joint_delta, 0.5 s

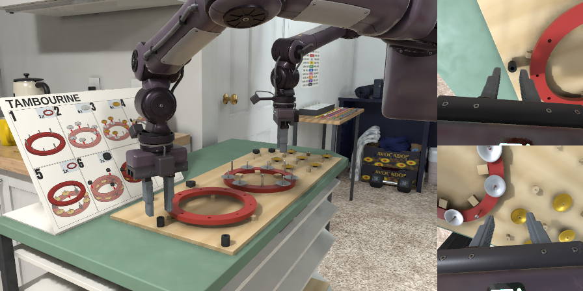R joints 105 38 -117 111 -70 5 131, 439 -154 86, 0 0 -100, 50 -87 0, 51. L joints 101 58 -119 91 -70 5 98, 492 357 52, 0 0 -100, -42 -91 0, 30. Torso joints 768. Base. Camera 24 887 334, 51 -83 -22, -85 -52 0

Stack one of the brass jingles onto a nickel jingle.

R462543462508538447460500 L499499500499501499500500 T501 B500500500
